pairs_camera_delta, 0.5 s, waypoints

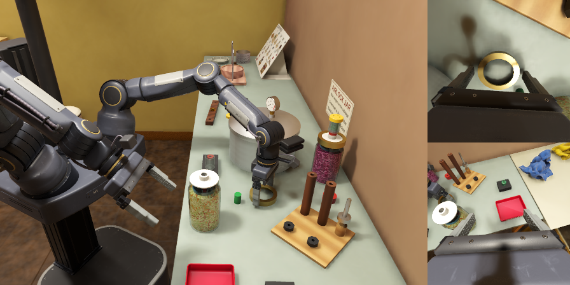R -118 136 731, 75 64 19, -22 51 -83, 110. L 166 165 1077, 0 86 52, -51 44 -74, 110. Base. Camera 723, 0 -86 -52

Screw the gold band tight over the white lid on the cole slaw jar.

R: position x=+0 y=+0 z=+0 | L: position x=+0 y=+7 z=+4 rotation rx=-0.1 ry=+0.0 rz=+0.0 grip=-40 | base forward=+0 left=+0 turn_left=+0.0
